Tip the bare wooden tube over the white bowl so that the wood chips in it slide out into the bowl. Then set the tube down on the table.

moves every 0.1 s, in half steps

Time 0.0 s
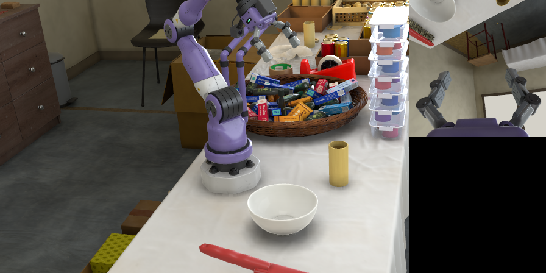C525 R536596554546577457573494568082

hold
hold
R504502500503502497500
R508504499510508494500
R513506499516512491500
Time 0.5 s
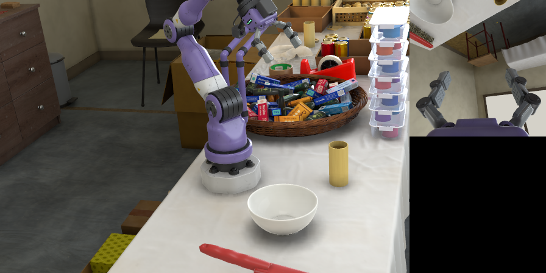C525 R536596554547577458574491566082

R517508499521516487500
R522512500525520483500
R527516502531526481500
R531518502537532480500
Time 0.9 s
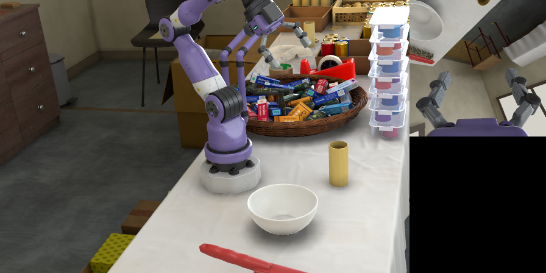C525 R541599554551579466582469549082

R534522503543536482500
R536526504547542483500
R538530508550546484500
R539536510550552486500
